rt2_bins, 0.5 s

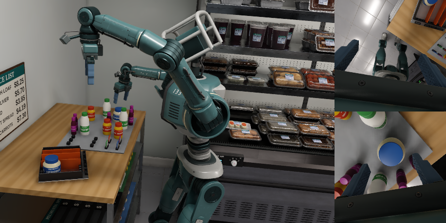R 233 -666 155, 12 -16 -98, -79 -61 0, 79. L 481 124 520, 0 0 -100, 0 -100 0, 110. Base. Camera 573 1338 850, -29 -89 -35, -96 28 7

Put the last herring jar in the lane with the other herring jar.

0 130 125 88 129 128 129 132 128 128 128 128 128 128 0 128 128 128
